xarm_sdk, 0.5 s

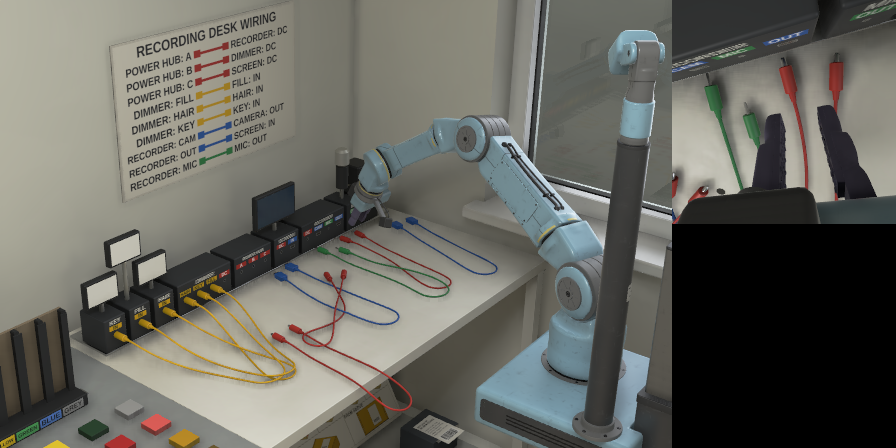R 775 -170 74, 45 -3 -89, -6 -100 0, 24. Base. Camera -686 1741 1155, 57 -71 -41, -78 -62 1
arm.set_servo_cartesian([774.6, -170.0, 73.6, -180.0, -26.7, -3.7])
arm.set_gripper_position(289)
base.move(0.0, 0.0, 0.0)

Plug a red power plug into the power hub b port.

arm.set_servo_cartesian([796.2, -169.0, 24.9, -180.0, -26.6, 0.1])
base.move(0.0, -0.1, 0.0)
